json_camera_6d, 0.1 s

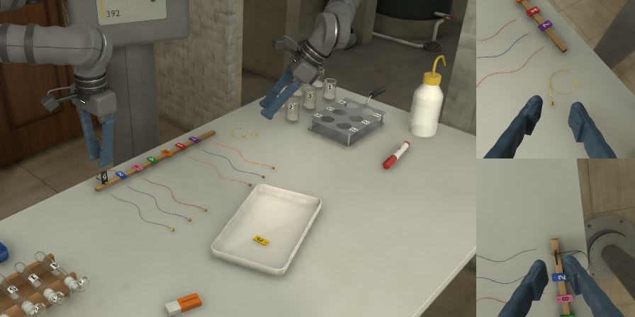R -298 -5 1278, -1 85 52, -74 -36 57, 21. L 76 -129 1499, -59 70 41, -4 -52 85, 35. Camera 753, 2 -85 -52
{"right": {"position": [-0.298, -0.005, 1.278], "rotation": [-0.676, 0.376, -0.633, -0.736, -0.360, 0.573], "gripper": 0.021}, "left": {"position": [0.076, -0.129, 1.499], "rotation": [-0.808, -0.486, -0.332, -0.035, -0.523, 0.851], "gripper": 0.035}}

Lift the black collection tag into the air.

{"right": {"position": [-0.298, -0.001, 1.281], "rotation": [-0.676, 0.376, -0.633, -0.736, -0.361, 0.572], "gripper": 0.021}, "left": {"position": [0.076, -0.129, 1.499], "rotation": [-0.808, -0.486, -0.332, -0.035, -0.523, 0.851], "gripper": 0.035}}
